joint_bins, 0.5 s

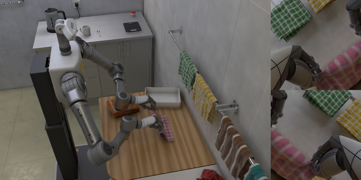R joints 20 65 -68 119 -40 -56 104, 557 -275 127, 56 -1 -83, 82 9 56, 0, tips 18 48 133, 25 64 135, 6 62 135, -11 55 130. L joints 45 14 -88 100 -27 -93 95, 558 -95 128, 56 0 -83, -82 8 -56, 0, tips 18 -48 133, 25 -63 135, 6 -60 135, -12 -53 129. Torso joints 814. Base. Camera 240 -1406 1400, 12 76 -63, 98 -18 -3

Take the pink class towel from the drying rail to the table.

115 124 123 120 102 126 143 0 128 128 128 128 128 128 128 128 128 128 128 128 119 125 114 122 114 124 139 1 128 128 128 128 128 128 128 128 128 128 128 128 127 128 128 128
